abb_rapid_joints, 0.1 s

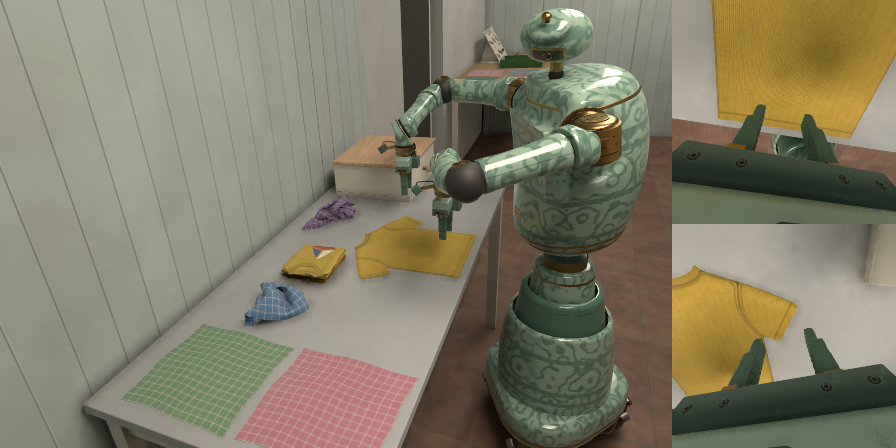R joints 99 53 -103 112 113 -93 106, 453 -247 904, 0 0 -100, -32 -95 0, 51. L joints 91 17 -102 112 105 -95 100, 369 19 865, 0 0 -100, -45 -89 0, 47. Torso joints 303. Base. Camera 612 1351 1558, 5 -90 -43, -100 -1 -9
T_ROB_R: MoveAbsJ [98.9,53.2,-103.4,112.0,112.8,-92.6,105.8], vmax, fine, tool0;
T_ROB_R: g_MoveTo 51.0;
T_ROB_L: MoveAbsJ [90.5,16.5,-102.5,112.1,105.4,-94.9,99.7], vmax, fine, tool0;
T_ROB_L: g_MoveTo 47.0;
Set_torso [302.9];
Set_base [0.0,0.0,0.0];

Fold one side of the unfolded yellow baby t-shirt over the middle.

T_ROB_R: MoveAbsJ [96.0,53.5,-103.9,111.4,109.2,-90.0,106.5], vmax, fine, tool0;
T_ROB_R: g_MoveTo 48.0;
T_ROB_L: MoveAbsJ [89.1,9.8,-104.1,110.7,103.5,-94.2,105.3], vmax, fine, tool0;
T_ROB_L: g_MoveTo 43.0;
Set_base [0.1,0.0,0.0];
